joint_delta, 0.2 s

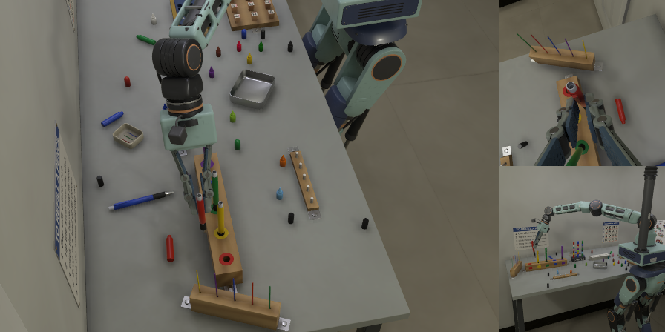R joints -33 75 43 33 -25 58 -37, 529 617 959, 0 45 -89, 100 -6 -3, 12. Torso joints 399. Base. Camera 615 1357 1921, -16 -63 -76, -97 24 0

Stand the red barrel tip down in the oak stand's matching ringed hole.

R504487508579505396515488 B500500500
